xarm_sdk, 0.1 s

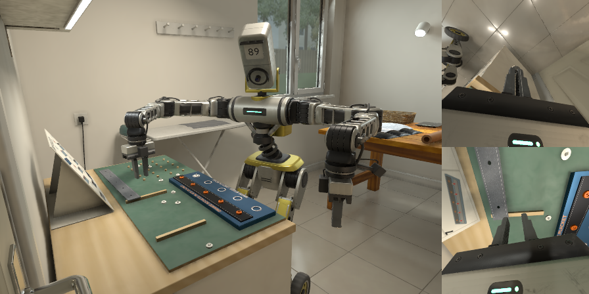R 570 -230 901, 0 0 -100, -99 16 0, 27. L 514 464 892, 0 0 -100, 95 30 0, 5. Base. Camera 1158 608 1245, -77 -59 -25, -60 80 -4
right.set_servo_cartesian([570.0, -230.2, 900.7, 179.9, 0.1, -99.1])
right.set_gripper_position(205)
left.set_servo_cartesian([514.0, 463.7, 892.4, 179.9, -0.1, 107.7])
left.set_gripper_position(36)
base.move(0.0, 0.0, 0.0)

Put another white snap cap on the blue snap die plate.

right.set_servo_cartesian([569.9, -229.8, 900.6, 179.9, 0.1, -99.0])
left.set_servo_cartesian([501.8, 417.9, 893.1, 179.9, -0.1, 102.3])
left.set_gripper_position(0)
base.move(0.0, -0.1, 0.0)
